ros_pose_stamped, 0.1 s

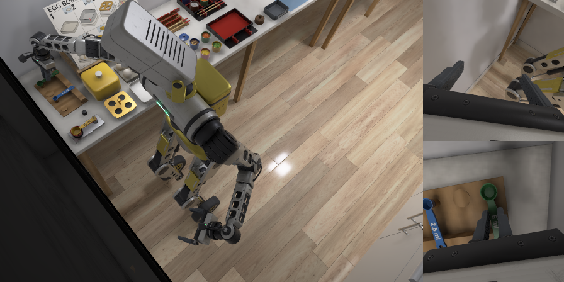R 329 -705 802, 26 4 -97, 17 -98 0, 16. L 227 288 804, 41 -71 -57, -87 -50 0, 110. Base. Camera 406 487 2070, -35 -30 -89, -77 64 9
right_pose: {position: {x: 0.3289, y: -0.7055, z: 0.8015}, orientation: {x: -0.987, y: -0.087, z: -0.132, w: 0.009}}
right_gripper: {position: 0.0158}
left_pose: {position: {x: 0.2271, y: 0.2877, z: 0.8042}, orientation: {x: 0.768, y: -0.443, z: 0.401, w: 0.230}}
left_gripper: {position: 0.1100}
base: {forward: 0.0000, left: 0.0000, turn_left: 0.000}

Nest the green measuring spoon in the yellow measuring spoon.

right_pose: {position: {x: 0.3289, y: -0.7048, z: 0.8106}, orientation: {x: -0.988, y: -0.087, z: -0.131, w: 0.010}}
right_gripper: {position: 0.0110}
left_pose: {position: {x: 0.2273, y: 0.2874, z: 0.8044}, orientation: {x: 0.768, y: -0.443, z: 0.401, w: 0.230}}
